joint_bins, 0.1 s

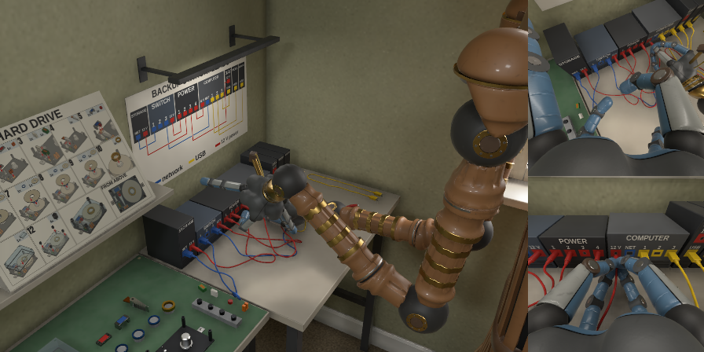R joints 83 -22 -75 87 40 -6 72, 782 -117 57, 98 -2 -20, -15 -71 -69, 0, tips 0 -8 179, 10 0 179, 0 11 180, -10 0 180. L joints 13 1 -13 128 21 -85 113, 665 144 224, 65 -36 -67, 8 -85 52, 25, tips 0 22 163, 145 0 158, 0 -22 163, -145 0 159. Torso joints 456. Base. Camera -12 1165 1011, 45 -74 -49, -85 -52 0

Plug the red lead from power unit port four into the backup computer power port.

129 129 125 126 129 132 129 0 128 128 128 128 128 128 128 128 128 128 128 128 128 128 128 128 128 128 128 33 128 128 128 128 128 128 128 128 128 128 128 128 128 128 128 128
